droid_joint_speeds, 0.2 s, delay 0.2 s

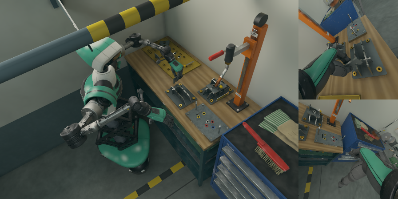R joints 53 113 -21 128 100 -64 30, 420 -355 278, 0 0 -100, 100 0 0, 96, tips 15 -12 123, 21 106 124, 4 106 125, -13 107 122, -28 104 102. L joints 83 59 -71 109 80 -57 5, 540 138 120, 2 -4 -100, -71 70 -4, 1, tips 15 -40 124, 24 -55 125, 6 -55 125, -10 -43 56, -22 -41 51. Torso joints 190. Base. Camera 503 -985 1217, -12 64 -76, 99 1 -15

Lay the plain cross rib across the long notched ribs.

[0.00, 0.00, 0.00, 0.01, 0.00, 0.00, 0.01, 0.00, 0.000, 0.000, 0.000, 0.000, 0.000, 0.000, 0.000, 0.000, 0.000, 0.000, 0.000, 0.000, 0.000, 0.000, 0.000, 0.03, -0.44, -0.12, -0.34, 0.12, 0.06, -0.35, 1.00, 0.000, 0.000, 0.000, 0.000, 0.000, 0.000, 0.000, 0.000, 0.000, 0.000, 0.000, 0.000, 0.000, 0.000, 0.000, 0.002, 0.000, 0.000, 0.00]
